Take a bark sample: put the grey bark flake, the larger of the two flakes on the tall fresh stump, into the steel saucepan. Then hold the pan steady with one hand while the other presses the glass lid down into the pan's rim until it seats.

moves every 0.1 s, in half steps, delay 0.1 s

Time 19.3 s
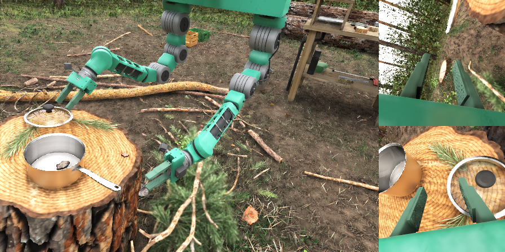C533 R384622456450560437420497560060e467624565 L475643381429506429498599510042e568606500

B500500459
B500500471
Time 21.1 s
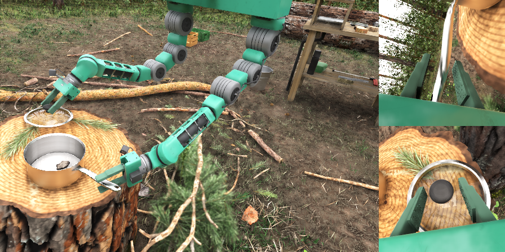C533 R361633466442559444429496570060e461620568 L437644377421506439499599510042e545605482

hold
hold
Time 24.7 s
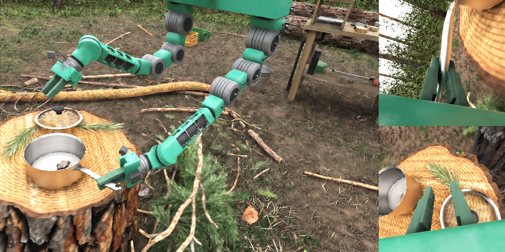C533 R373609450445559441424492564030e460610556 L437644377421505439498599510013e544605482

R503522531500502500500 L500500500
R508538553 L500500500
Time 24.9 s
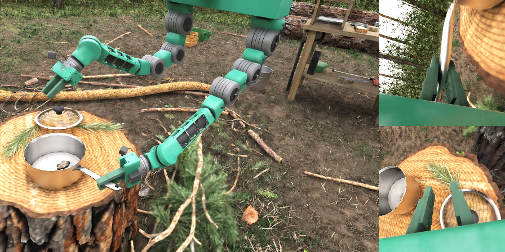C533 R373610451445559441424492564030e460611557 L437644377421504439498600510013e544605482

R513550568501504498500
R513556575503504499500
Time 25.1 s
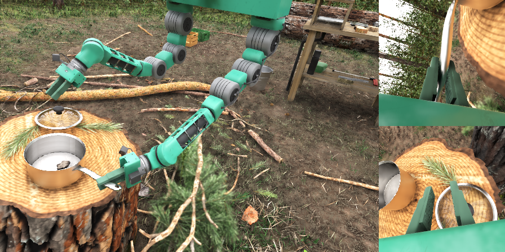C533 R374614457444559442424492565032e462614561 L437644377421504439498600510013e545605482

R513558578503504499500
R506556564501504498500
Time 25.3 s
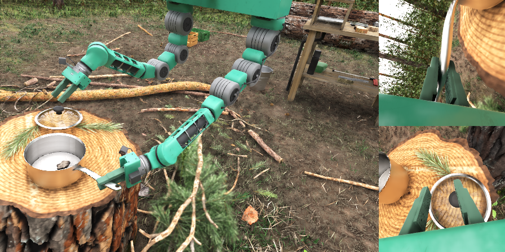C533 R375619462444560443425492566043e465619566 L437644377421504439498600510013e545605482

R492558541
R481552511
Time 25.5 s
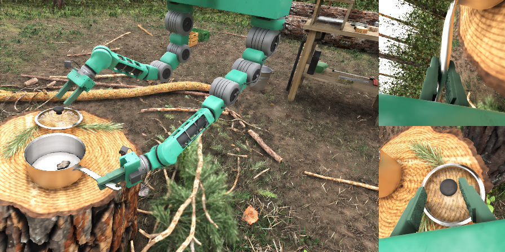C533 R376626471443560444426492567060e468623572 L437644377421504438498600510013e544605482

R474540488
R473528475
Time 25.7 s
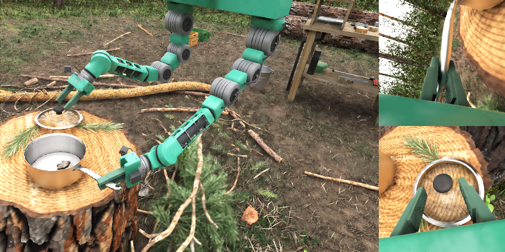C533 R374631471443561444426492567060e469624574 L437644377421504438498599510013e545606482

R473528475
R480520482
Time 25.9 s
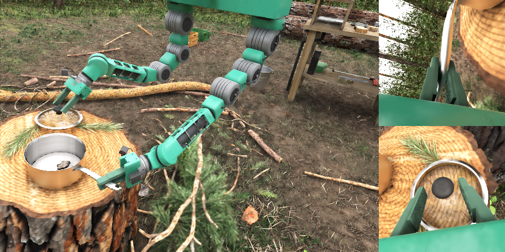C533 R371634468443561444426492567060e467624572 L437644377421504439498600510013e545605482

R489510491
hold
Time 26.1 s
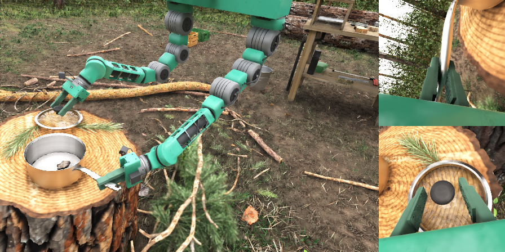C533 R370636467443561444426492567060e466624570 L437644377421504439498600510013e545605482

R500502500
hold
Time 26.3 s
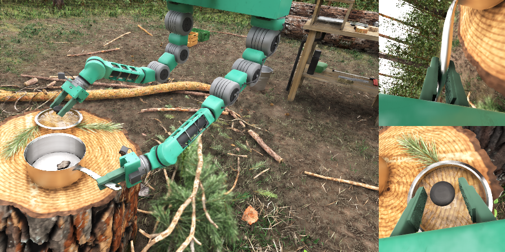C533 R370636467443561444426492567060e466623570 L437644377421504439498600510013e545605482

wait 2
R500500500502500501470
hold
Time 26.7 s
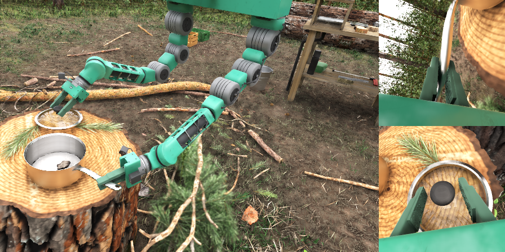C533 R370636467443561444426492567060e466623570 L437644377421504439498600510013e545605482

hold
hold
